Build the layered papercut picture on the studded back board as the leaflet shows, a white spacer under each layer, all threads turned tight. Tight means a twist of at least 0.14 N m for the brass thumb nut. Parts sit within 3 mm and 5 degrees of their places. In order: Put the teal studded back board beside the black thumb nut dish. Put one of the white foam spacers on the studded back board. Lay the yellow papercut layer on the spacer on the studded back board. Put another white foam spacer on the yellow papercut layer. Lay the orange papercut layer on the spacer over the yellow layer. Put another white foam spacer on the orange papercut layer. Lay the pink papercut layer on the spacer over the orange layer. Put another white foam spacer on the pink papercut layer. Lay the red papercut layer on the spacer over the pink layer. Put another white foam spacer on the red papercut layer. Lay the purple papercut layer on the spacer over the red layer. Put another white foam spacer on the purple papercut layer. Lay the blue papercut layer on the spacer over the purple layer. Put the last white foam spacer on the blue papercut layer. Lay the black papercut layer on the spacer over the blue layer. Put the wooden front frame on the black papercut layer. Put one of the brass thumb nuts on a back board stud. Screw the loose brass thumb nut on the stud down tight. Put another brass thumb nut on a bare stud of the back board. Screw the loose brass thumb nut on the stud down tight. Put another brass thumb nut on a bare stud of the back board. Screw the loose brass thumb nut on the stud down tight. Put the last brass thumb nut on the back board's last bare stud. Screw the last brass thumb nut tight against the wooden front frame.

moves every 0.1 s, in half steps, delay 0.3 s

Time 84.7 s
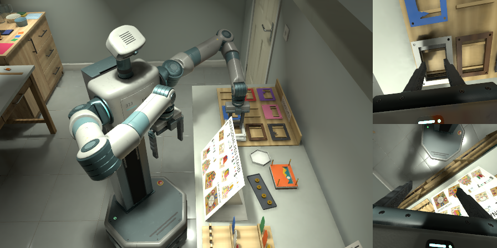C542 R477724467500600500570500571128e434656393 L564790570500600500600500500051e546692648

hold
L508494483
L520490461
L538486430
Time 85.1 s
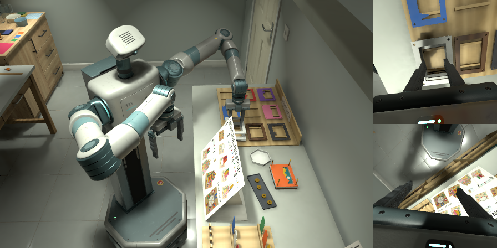C542 R477724467500600500570500571128e434656393 L564788570500600500600500500051e546692649

L553486406
L562486390
L565486381
L567488380e578546389
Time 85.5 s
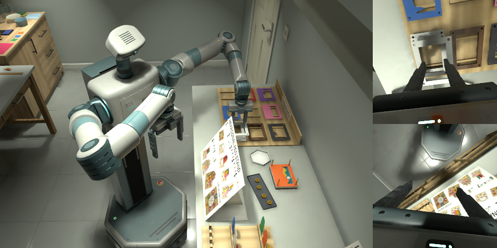C542 R476724467500600500570500571128e434656393 L570786561500600500600500500051e553697642

L567490380
L567490380
L567492380
L567492380499498498500
